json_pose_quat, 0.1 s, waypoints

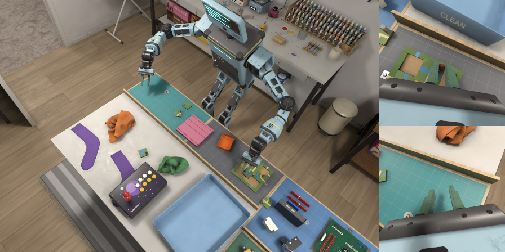R 610 -316 104, 51 41 -75, 63 -77 0, 33. L 567 655 77, 60 18 -78, 26 -96 -2, 15. Base. Camera 1370 892 1624, -41 -39 -83, -74 67 5
{"right": {"position": [0.610, -0.316, 0.104], "rotation": [0.116, -0.882, -0.316, -0.331], "gripper": 0.033}, "left": {"position": [0.567, 0.655, 0.077], "rotation": [0.053, -0.935, -0.123, -0.329], "gripper": 0.015}, "base": [0.000, 0.000, 0.000]}

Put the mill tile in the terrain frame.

{"left": {"position": [0.565, 0.661, 0.074], "rotation": [0.056, -0.934, -0.127, -0.328], "gripper": 0.000}, "base": [0.000, 0.001, 0.001]}
